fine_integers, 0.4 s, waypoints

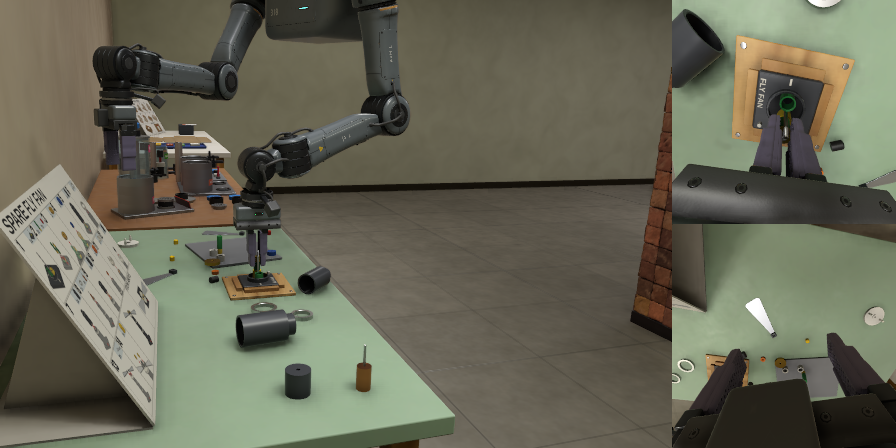R 541 22 259, 0 0 -100, 0 -100 0, 94. L 329 245 61, -1 -1 -100, 94 -34 0, 12. Base. Camera 960 1319 438, -60 -76 -23, -79 61 3
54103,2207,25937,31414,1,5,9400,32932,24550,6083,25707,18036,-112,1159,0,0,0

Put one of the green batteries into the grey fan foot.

54092,2215,25938,31416,1,1,9400,32901,24624,5647,25687,18038,47,2859,95,-25,5
